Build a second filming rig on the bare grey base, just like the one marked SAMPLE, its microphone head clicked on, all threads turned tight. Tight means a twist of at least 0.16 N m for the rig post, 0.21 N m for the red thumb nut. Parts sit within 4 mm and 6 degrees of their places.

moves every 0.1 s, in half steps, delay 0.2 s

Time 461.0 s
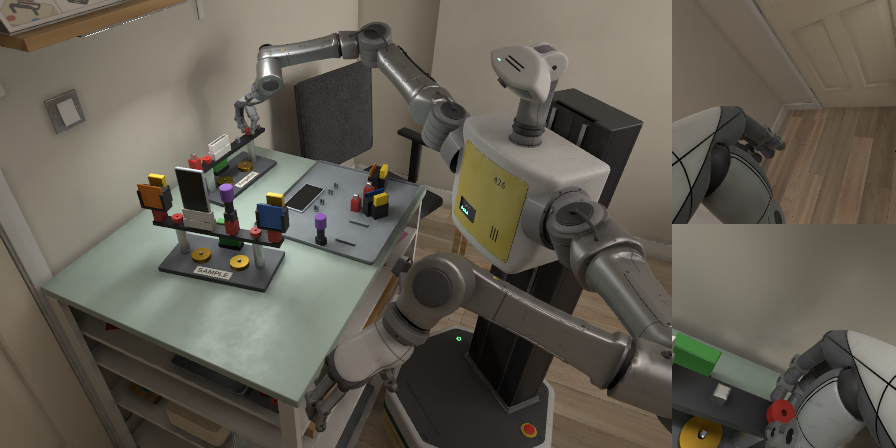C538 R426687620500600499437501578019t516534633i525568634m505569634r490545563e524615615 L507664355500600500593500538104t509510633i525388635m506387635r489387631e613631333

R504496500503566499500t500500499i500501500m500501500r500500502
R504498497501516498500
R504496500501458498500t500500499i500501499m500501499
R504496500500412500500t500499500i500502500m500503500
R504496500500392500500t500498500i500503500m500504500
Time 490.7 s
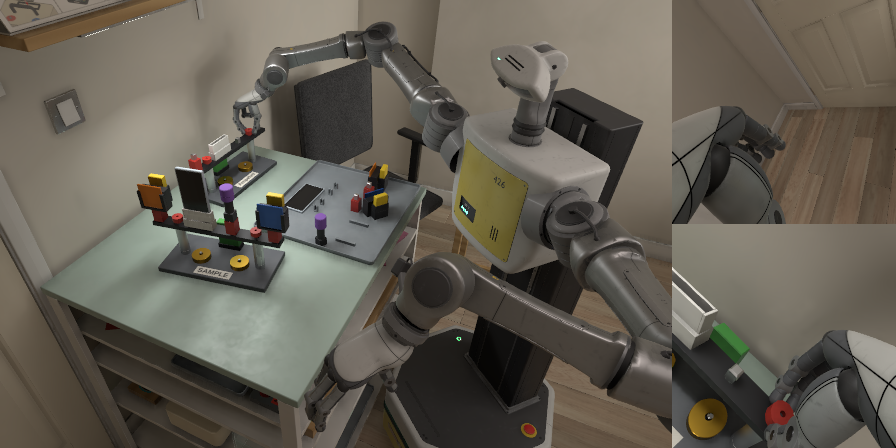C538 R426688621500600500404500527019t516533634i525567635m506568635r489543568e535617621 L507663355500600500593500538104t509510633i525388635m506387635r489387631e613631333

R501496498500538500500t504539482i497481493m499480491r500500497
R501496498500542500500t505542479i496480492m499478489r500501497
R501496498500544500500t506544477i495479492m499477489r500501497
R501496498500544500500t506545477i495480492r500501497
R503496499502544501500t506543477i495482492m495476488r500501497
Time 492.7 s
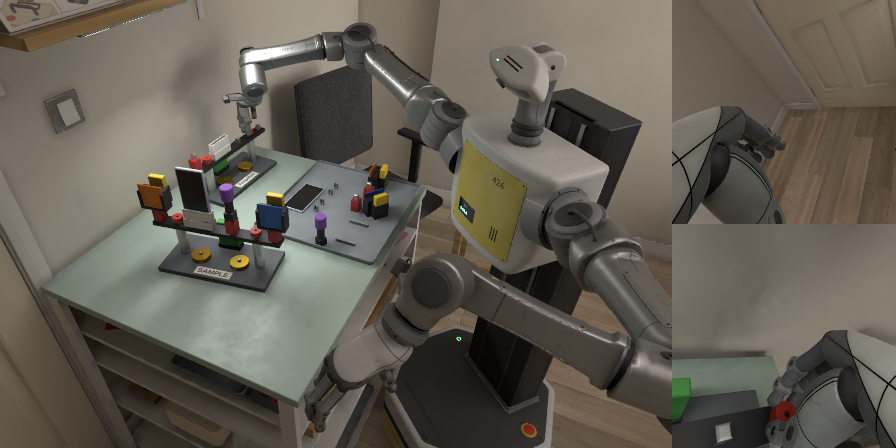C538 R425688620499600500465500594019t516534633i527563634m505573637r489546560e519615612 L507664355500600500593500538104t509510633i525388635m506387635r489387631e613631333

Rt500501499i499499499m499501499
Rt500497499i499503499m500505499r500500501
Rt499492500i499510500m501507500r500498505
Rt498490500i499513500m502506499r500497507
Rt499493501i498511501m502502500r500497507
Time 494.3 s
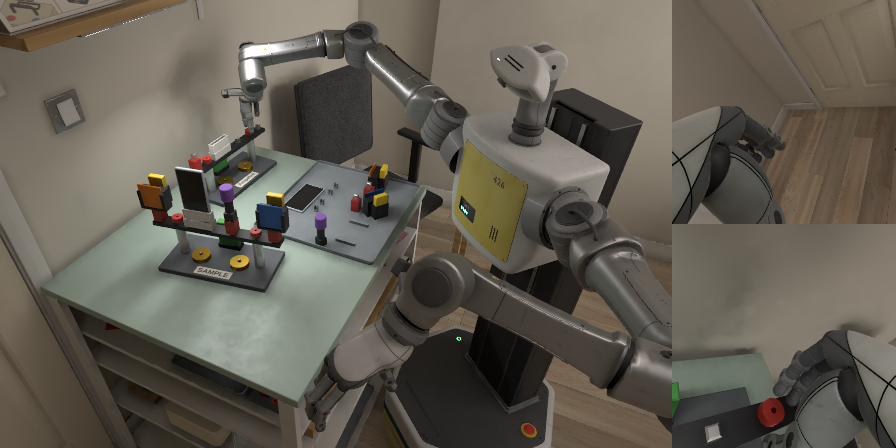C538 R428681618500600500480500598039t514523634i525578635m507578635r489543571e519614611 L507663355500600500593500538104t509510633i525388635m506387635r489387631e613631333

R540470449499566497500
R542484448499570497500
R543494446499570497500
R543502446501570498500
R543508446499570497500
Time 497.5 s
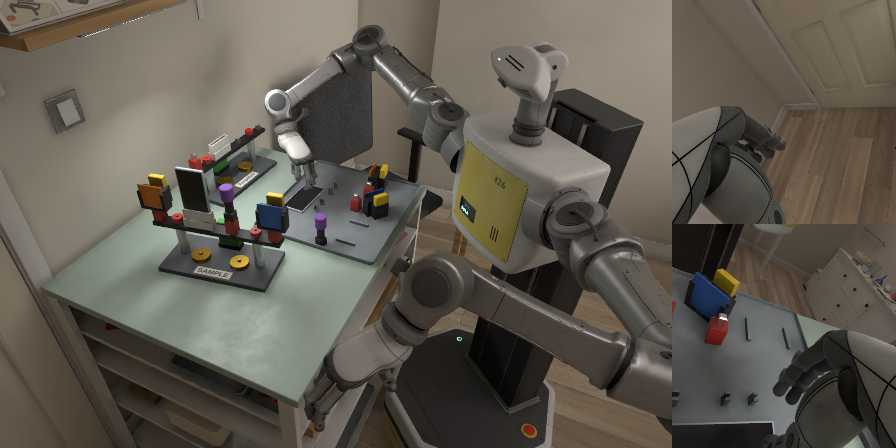C538 R476698558500600500552500414039t514523634i525578635m507579635r489543571e531619617 L505663356500600500593500536104t509510633i525388635m506387635r489387631e608631330

B513542437
B515545431
B515546430
B515544434
B513538441
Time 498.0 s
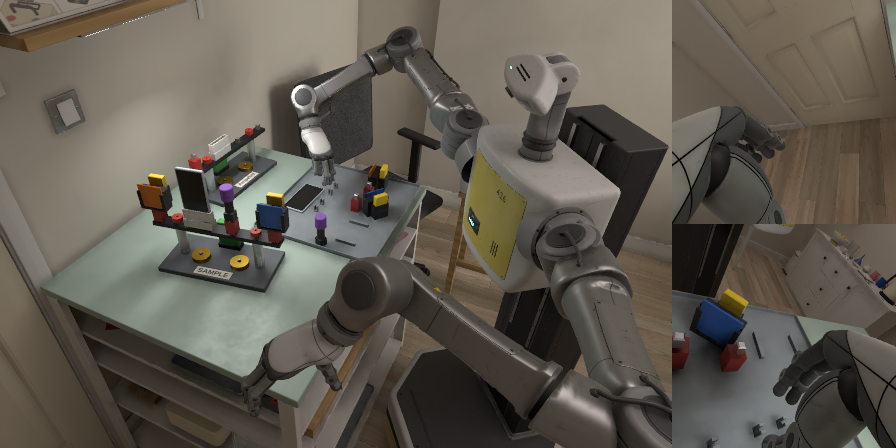C538 R495697564500600500532500405039t514523634i525578635m507579635r489543571e562619610 L479664360500600500599500515104t509510633i525388635m506387635r489387631e572631313

B510531452
B506521468
B503510485
hold
hold
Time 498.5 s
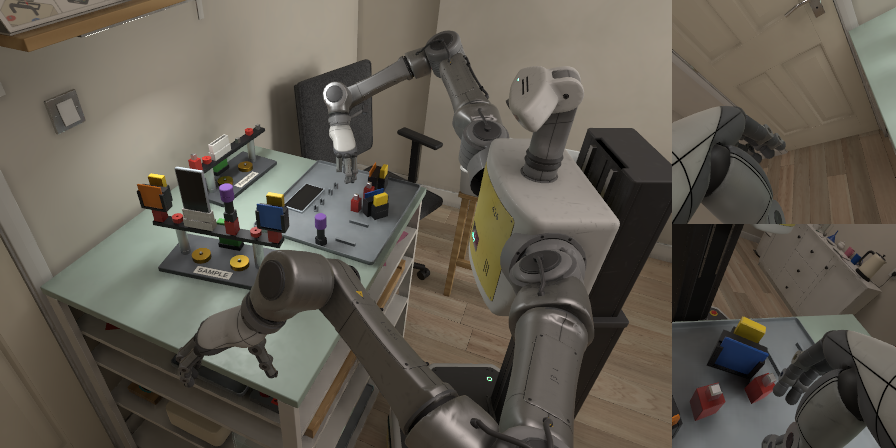C538 R510697566500600500515500401039t514523634i525578635m507579635r489543571e582619601 L459664368500600500600500498104t509510633i525388635m506387635r489387631e547631306

hold
hold
hold
R505494487500512500500
R510492478500524500500
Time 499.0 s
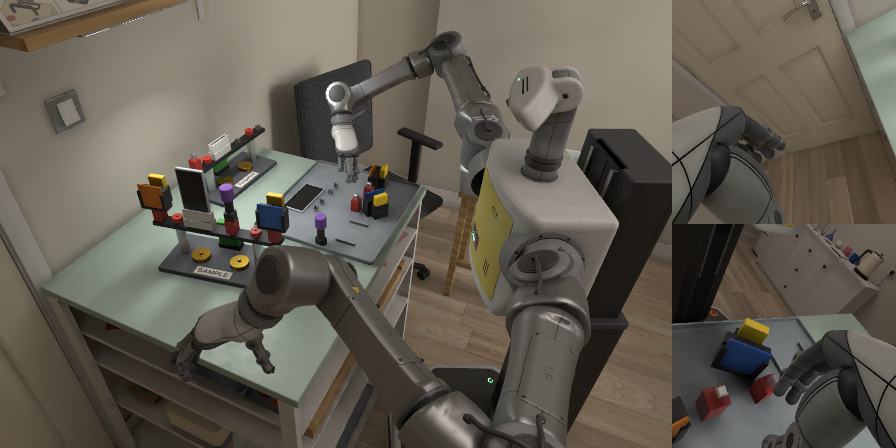C538 R510698567500600500515500401039t514523634i525578635m507579635r489543571e581619602 L459663369500600500600500498104t509510633i525388635m506387635r489387631e547631306

R514494467500538500500
R518500455500550500500
R518506451499554502500
R517508452499552502500
R513508464499540502500
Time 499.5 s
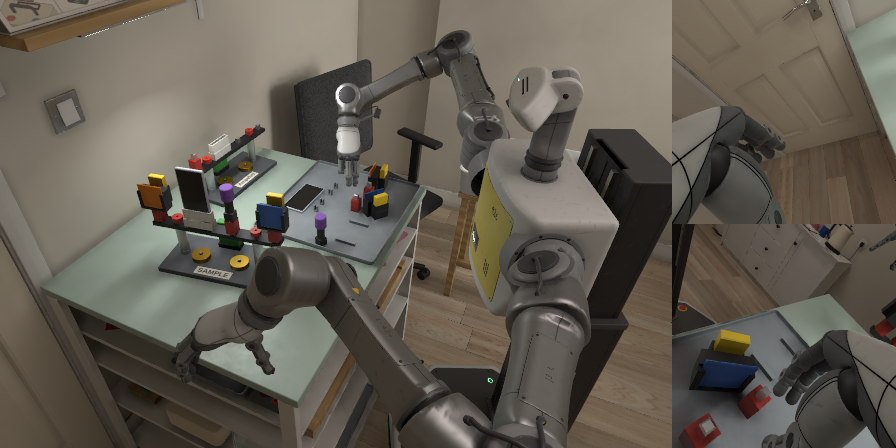C538 R513698559501600501483501401039t514523634i525578635m507579635r489543571e592618602 L459663369500600500600500498104t509510633i525388635m506387635r489387631e547631306

R509508475499526502500
R505504487499514502500
hold
hold
hold
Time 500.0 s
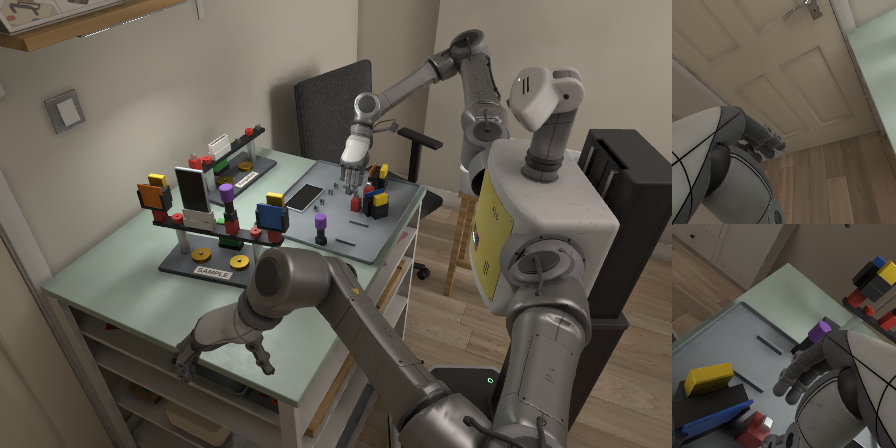C538 R515700552500600500458500409039t514523634i525578635m507579635r489543571e598617601 L459664369500600500600500498104t509510633i525388635m506387635r489387631e547631306

hold
R503500499
R502502501
R502500501
hold
R503498499
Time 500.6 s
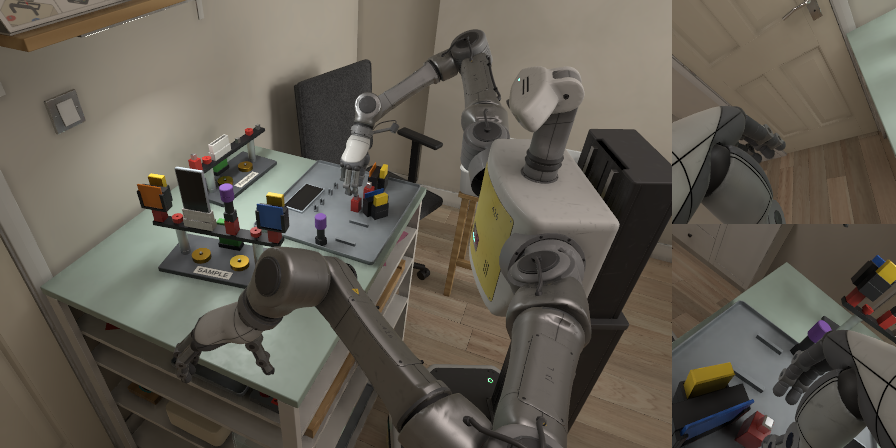C538 R515700552500600500458500409039t514523634i525578635m507579635r489543571e597617601 L459664369500600500600500498104t509510633i525388635m506387635r489387631e547631306

hold
R503506499
R503522499
R503534499501500498500
R500540500
R500540500
R503534499
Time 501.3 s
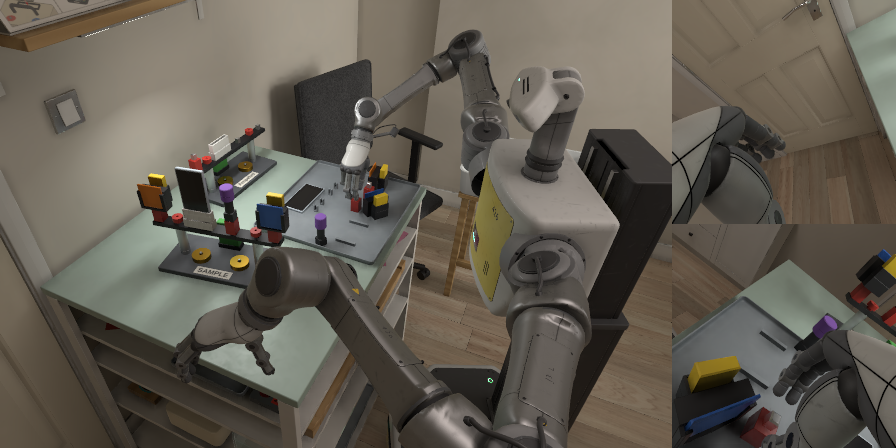C538 R515707552501600500458501409039t514523634i525578635m507579635r489543571e594618602 L459663369500600500600500498104t509510633i525388635m506387635r489387631e547631306

R504522500
hold
hold
R501498498
Rt501504500i500497500m500496500
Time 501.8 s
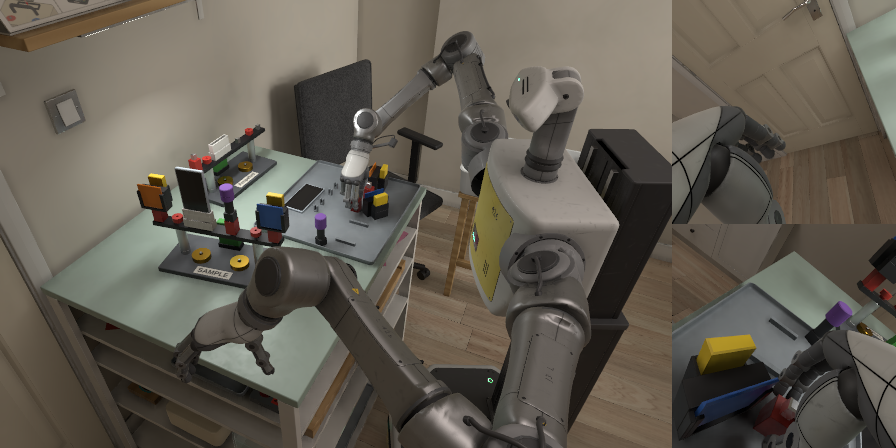C538 R515712552500600500458501409039t514523634i525578635m507579635r489543571e592619602 L459663369500600500600500498104t509510633i525388635m506387635r489387631e547631306

Rt501507500i500494500m500493500
Rt502510500i500491500m500490500
Rt502510500i500490500m500494500
Rt501504500i500495500m500494500
Rt500504498i500499499m499497498
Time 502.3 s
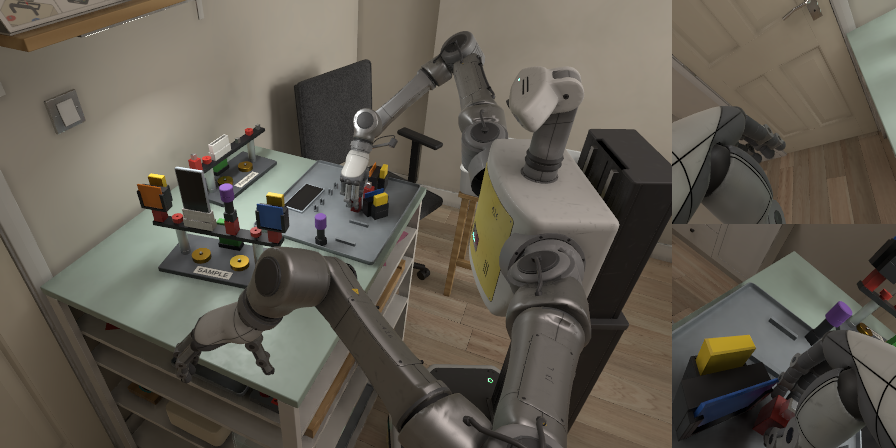C538 R515712552500600500458501409023t515531635i526570636m507570636r489543571e592619602 L459663369500600500600500498104t509510633i525388635m506387635r489387631e547631306

Rt501513496i499496498m499494497r500501498
Rt502522493i498492497m499491496r500500497
R502488501t502523493i498490497m500490496r500500497
R503472499t502522493i499489497m500489496r500500497
R501462498t502521493r500500497
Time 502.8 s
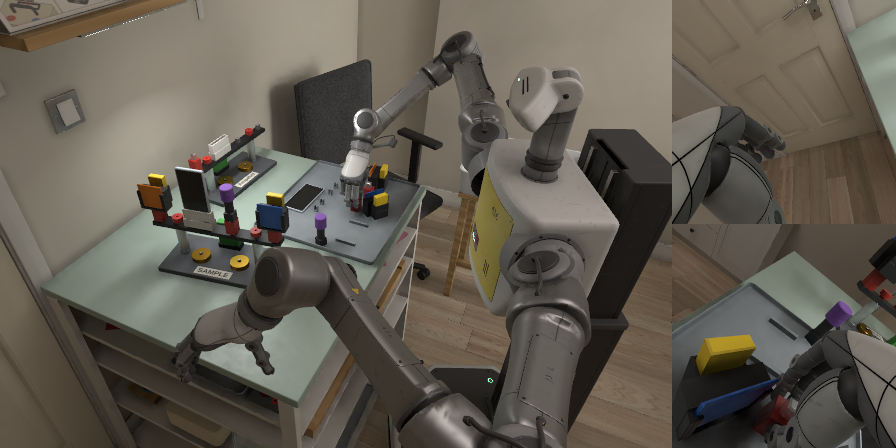C538 R515711552500600500458501409021t516532634i525570635m507569635r489543568e592619602 L458664369500600500600500498104t509510633i525388635m506387635r489387631e547631306

R501462498t502521493r500501497
R503472499t502522493r500501497
R503486499t502522493r500501497
Rt502522493r500501497
R500498500t502522493
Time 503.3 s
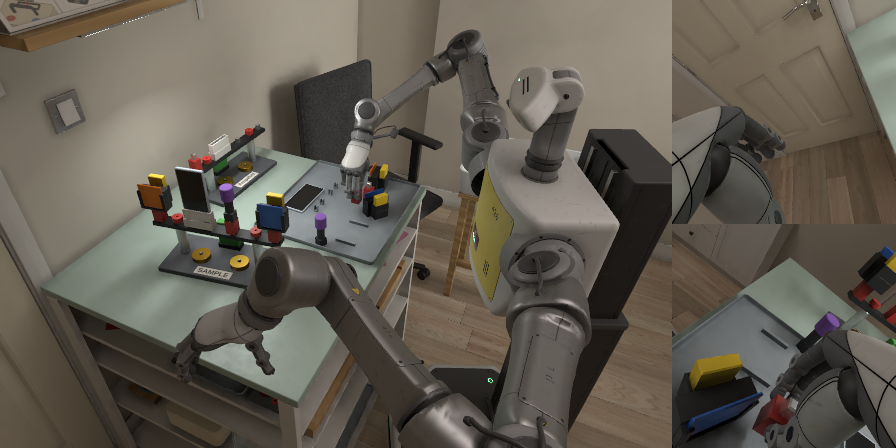C538 R515704552500600501458501409021t516532634i526569635m507569635r489545563e596618601 L459663369500600500600500498104t509510633i525388635m506387635r489387631e547631306

Rt502522493r500501498
Rt502522493r500501499
R503498499500498500500t502522493r500501499
R496496503500490500500t502522493
R490494506500480500500t502522493
R483490514500468500500t502522493
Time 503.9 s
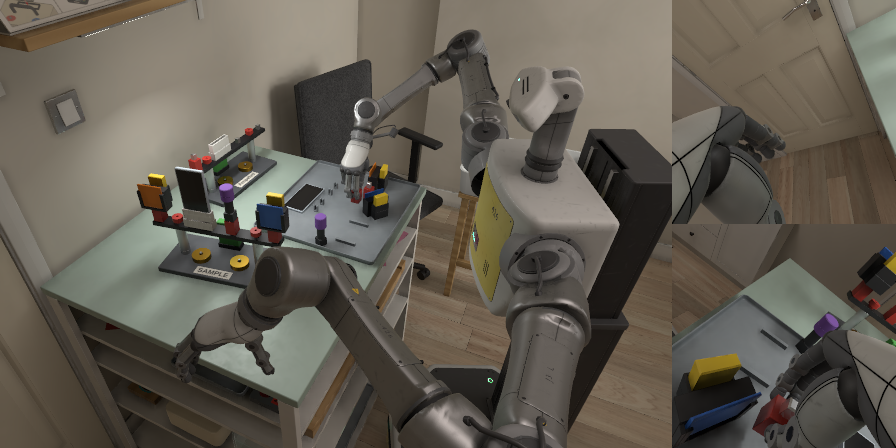C538 R515704552500600500459501409021t516532634i526569635m507569635r489546560e595618602 L459663369500600500600500498104t509510633i525388635m506387635r489387631e547631306

R478488520500456500500t502522493
R472486521500446500500t502522493
R470486522500442500500t502522493
R472486521500446500500t502522493e424504493
R477486517500454500500t502522493e435498489
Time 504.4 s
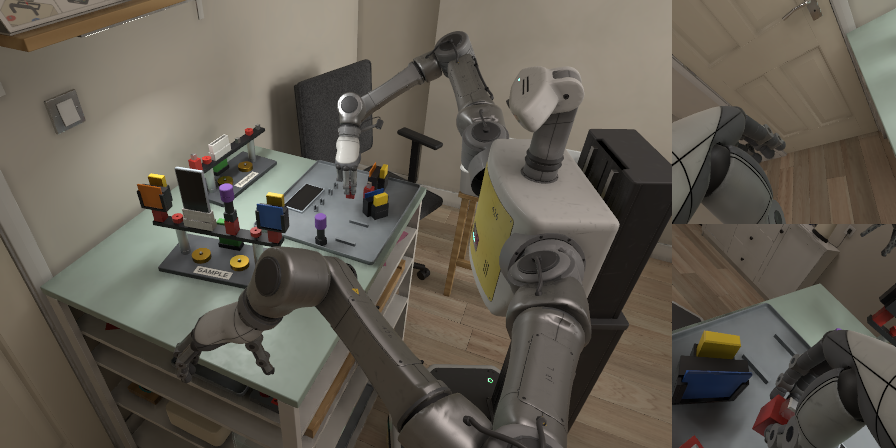C538 R509701557500600500495500400021t516532634i526569635m508569635r489546560e581620602 L459663369500600500600500498104t509510633i525388635m506387635r489387631e547631306

R484488512502466501500t502522493
R491494509503476499500t502522493
R495496504t502522493
Rt502521493
Rt502521493
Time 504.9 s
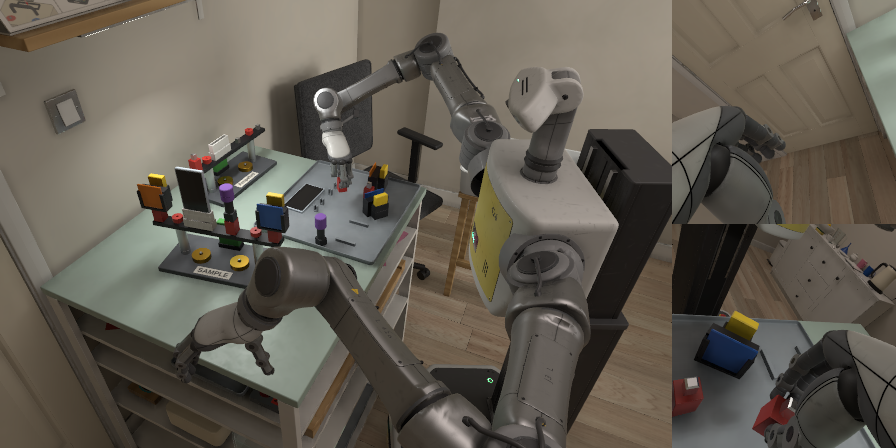C538 R504699561500600500529500404021t516532634i526569635m508569635r489546560e570620600 L459663369500600500600500498104t509510633i525388635m506387635r489387631e547631306

Rt502522493
Rt502522493 B500499500
Rt502522493 B498493506
Rt502522493 B495480516
Rt502521493 B492466527
Rt502521493 B489454535
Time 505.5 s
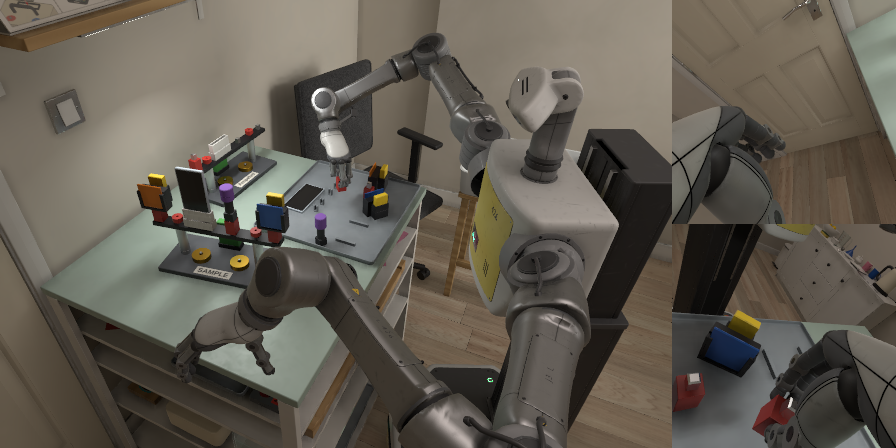C538 R503699561500600501530500405021t516532634i526569635m508569635r489546560e568620603 L460664368500600500600500499104t509510633i525388635m506387635r489387631e551631308

Rt502522493 B488446542
Rt502522493 B487441546
Rt502522493 B487440547
Rt502521493 B487444545
Rt502521493 B489451540
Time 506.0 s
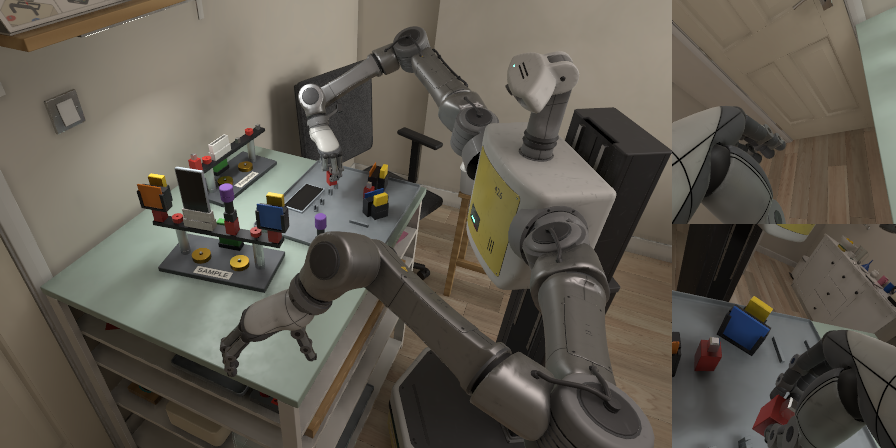C538 R494699572500600500543500410021t516532634i526569635m508569635r489546560e551620623 L479663375500600500599500514104t509510633i525388635m506387635r489387631e579631329

Rt502522493 B491459533
Rt502522493 B494472523
Rt502522493i498489497 B497486511
Rt502521493
Rt502521493
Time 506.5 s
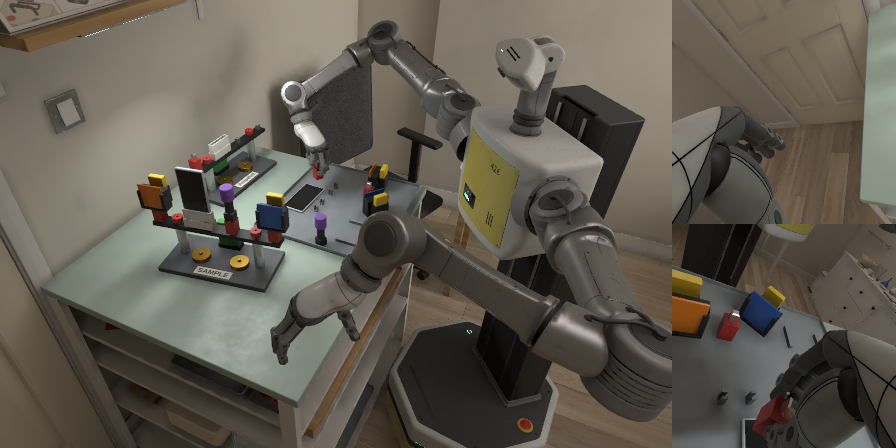C538 R484700579500600500554500416021t516532634i526569635m508569635r489546560e537620634 L494663382500600500597500525104t509510633i525388635m506387635r489387631e597631345

Rt502522493
Rt502522493
Rt502522493
Rt502521493
Rt502521493
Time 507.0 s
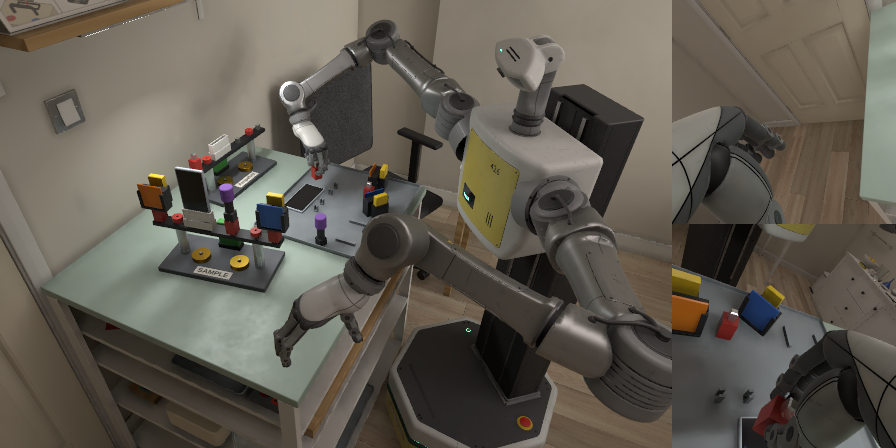C538 R485699578500600500554500416021t516532634i526569635m507569635r489546560e538620634 L494664381500600500597500525104t509510633i525388635m506387635r489387631e596631345

Rt502522493
Rt502522493
Rt501522493i498489496
R496496503500492500500t501521493
R490494506500480500500t501522493
